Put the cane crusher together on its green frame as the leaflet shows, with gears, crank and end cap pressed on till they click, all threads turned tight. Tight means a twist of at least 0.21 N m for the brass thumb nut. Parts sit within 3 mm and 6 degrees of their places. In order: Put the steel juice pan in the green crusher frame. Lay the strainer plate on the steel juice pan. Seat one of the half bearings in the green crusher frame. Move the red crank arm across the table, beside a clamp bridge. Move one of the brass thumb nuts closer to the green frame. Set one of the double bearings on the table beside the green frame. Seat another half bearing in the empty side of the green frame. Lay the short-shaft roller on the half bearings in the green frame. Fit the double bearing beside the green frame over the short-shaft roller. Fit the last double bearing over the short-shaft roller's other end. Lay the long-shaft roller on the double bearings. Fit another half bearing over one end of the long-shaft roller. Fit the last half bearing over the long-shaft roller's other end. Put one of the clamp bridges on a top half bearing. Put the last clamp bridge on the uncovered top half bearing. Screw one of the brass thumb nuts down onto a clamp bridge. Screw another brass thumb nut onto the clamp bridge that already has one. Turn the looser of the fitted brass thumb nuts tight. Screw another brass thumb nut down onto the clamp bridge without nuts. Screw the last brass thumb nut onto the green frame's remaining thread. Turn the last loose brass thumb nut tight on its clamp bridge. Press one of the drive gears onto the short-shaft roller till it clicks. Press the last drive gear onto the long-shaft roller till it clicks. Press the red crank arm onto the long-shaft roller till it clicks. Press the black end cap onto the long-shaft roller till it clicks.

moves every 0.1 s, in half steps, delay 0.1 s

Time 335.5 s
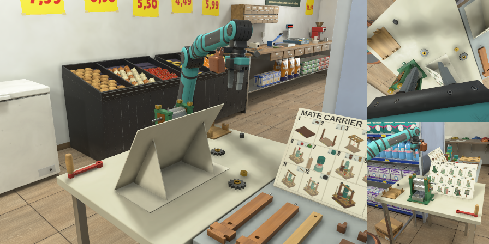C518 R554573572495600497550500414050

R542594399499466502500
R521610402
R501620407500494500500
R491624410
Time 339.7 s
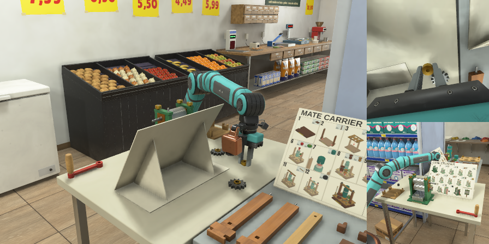C518 R556634523496600496571500430025

R503484514500490500500
R508468528501476501500
R513440554503452503500
R521416576506430503500
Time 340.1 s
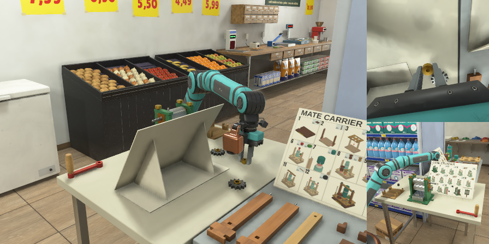C518 R557632525496600496576501434025

R524398591507412502500
R525386601507402500500
R524384604507398501500
R521384607506398500500
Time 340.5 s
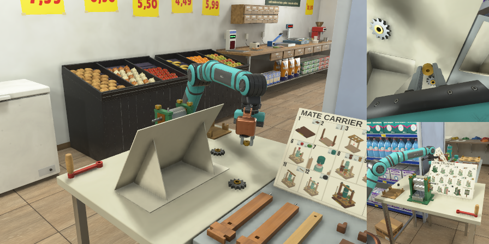C518 R560617538496600497597503475025

R514384607506398501500
R501388606508398500500
R477400596506404499500
R452416583507410497500
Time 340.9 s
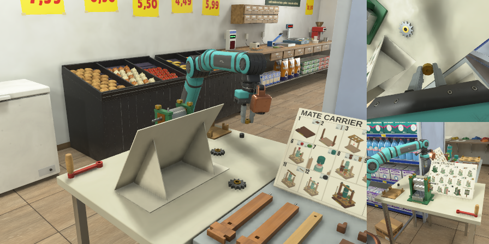C518 R562600554497600499595504530025

R418436567505410498500
R388454554505406498500
R365468540505402496500
R354480533505398497500
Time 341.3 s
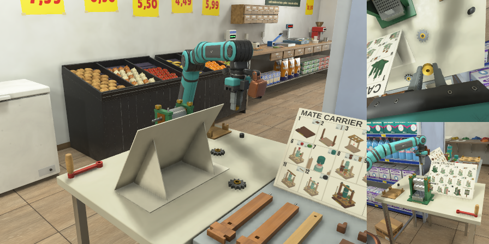C518 R550590564498600500570501572025

R349488526505398496500
R347492524502396496500
R345494522503396497500
R346494521503396495500
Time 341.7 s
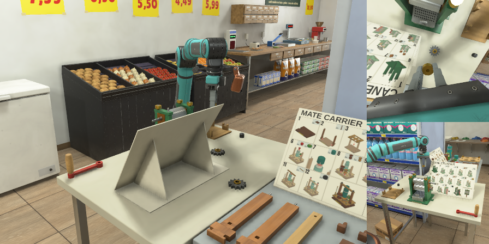C518 R530588568500600502529498596025

R345496519501396496500
R346496519502396494500
R348496518501398494500
R356496518499402496500
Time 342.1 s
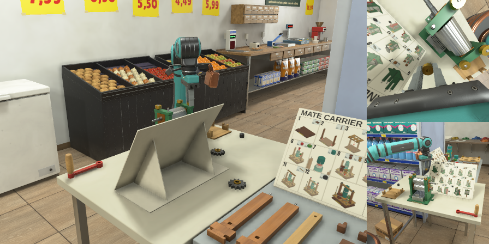C518 R503588571503600503466498594025

R382496516500420496500
R413496513499440497500
R450496509500464500500
hold
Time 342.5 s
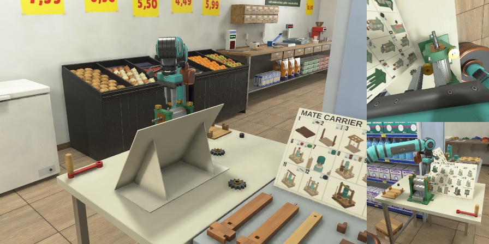C518 R484588573504600504431500572025

hold
hold
R500496503
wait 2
R501502501
R500510500
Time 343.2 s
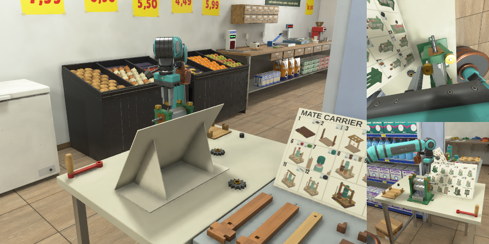C518 R482588573503600505427499568025

R500516500
R501520501
R501520501
R503520503
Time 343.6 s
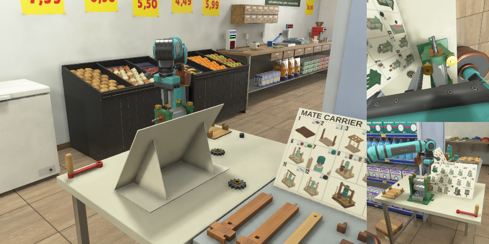C518 R482590573503600505427499568025

R500518503
R500514503500506500500
R500508503500544500500
R500504503500590500500
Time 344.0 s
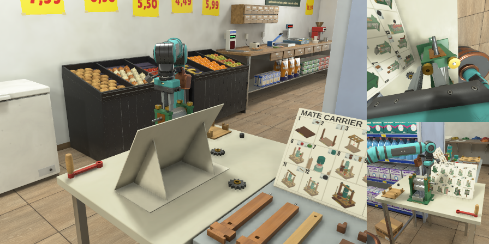C518 R483594573503600505427499569025

R500500503500628500500
R500500503500646500500
R501500503500652500500
R499500502500654500500
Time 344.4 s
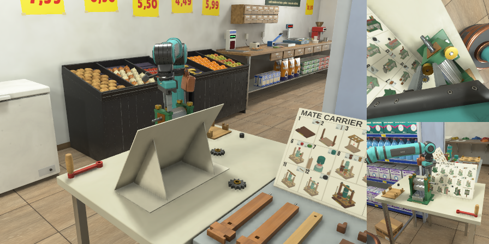C518 R483594573505600502474499596025

R500500502498654500500
R500500502498654500500
R501500502498654501500
R501500502500652500500
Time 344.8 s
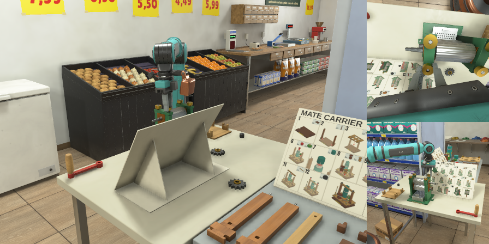C518 R483594572505600498553499585025

R500500503500650500500
R501500503500648500500
R499500502500648500500
R500500502500648500500
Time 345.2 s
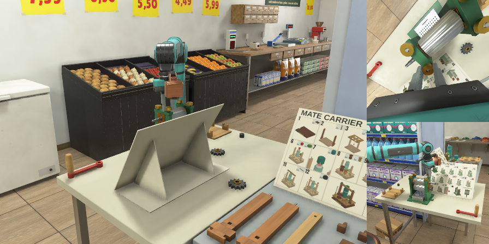C518 R483594572502600495598499521025

R500500502498648500500
R500500502498648500500
R501500502498648501500
R501500502500650500500
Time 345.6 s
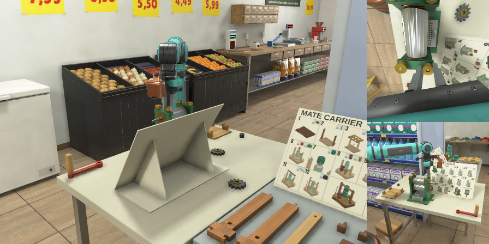C518 R482594572497600495583499445025

R500500503500650500500
R501500503500652500500
R499500502499654502500
R500500502500654500500
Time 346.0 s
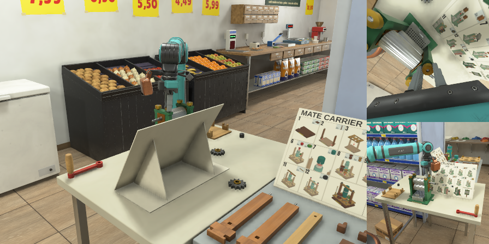C518 R482594573495600498518499402025

R500500502500654500500
R500500502500654500500
R501500502500654500500
R501500502500642500500
